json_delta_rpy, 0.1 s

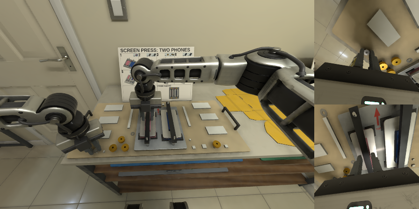R 425 29 890, 0 0 -100, 1 -100 0, 26. L 312 224 847, 0 0 -100, 51 -86 0, 16. Base. Camera 124 -3 1230, 75 -2 -66, -3 -100 0

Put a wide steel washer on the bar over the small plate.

{"right": {"position": {"x": -0.1, "y": -1.0, "z": 8.0}}, "left": {"position": {"x": 0.0, "y": 0.0, "z": 11.0}, "grip": 0.12}}
